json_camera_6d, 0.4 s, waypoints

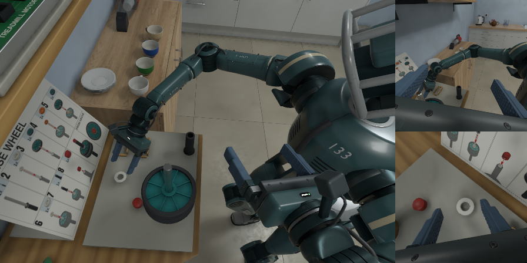R -251 109 819, -42 86 29, -80 -51 33, 66. L 110 39 428, -31 -63 71, 92 -2 39, 110. Base. Camera 1625, 7 -59 -80
{"right": {"position": [-0.251, 0.109, 0.819], "rotation": [-0.431, 0.088, -0.898, -0.796, -0.505, 0.333], "gripper": 0.066}, "left": {"position": [0.110, 0.039, 0.428], "rotation": [0.231, -0.774, -0.589, 0.921, -0.021, 0.389], "gripper": 0.110}, "base": [0.000, 0.000, 0.000]}

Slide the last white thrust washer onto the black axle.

{"right": {"position": [-0.269, 0.154, 0.853], "rotation": [-0.421, 0.103, -0.901, -0.791, -0.528, 0.309], "gripper": 0.066}, "left": {"position": [0.110, 0.039, 0.428], "rotation": [0.231, -0.774, -0.590, 0.921, -0.021, 0.389], "gripper": 0.110}, "base": [0.000, 0.000, 0.000]}
